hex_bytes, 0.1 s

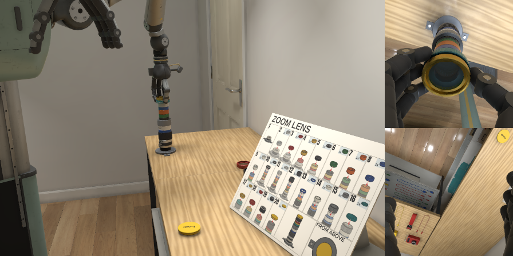R -215 15 752, 0 100 0, 77 0 64, 126, tips 0 -75 145, 23 74 147, 0 74 147, -23 74 147. L -136 279 1651, -1 100 0, 39 0 -92, 50, tips 0 31 144, 23 -28 146, 0 -36 147, -23 -27 146. Base. Camera 1363, -1 24 97, 100 5 0

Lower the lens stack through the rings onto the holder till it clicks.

8008008008008008000008008008008008008008008008008008008007FF802821800800800B9B8008008008007F980C800800800800800800800800800
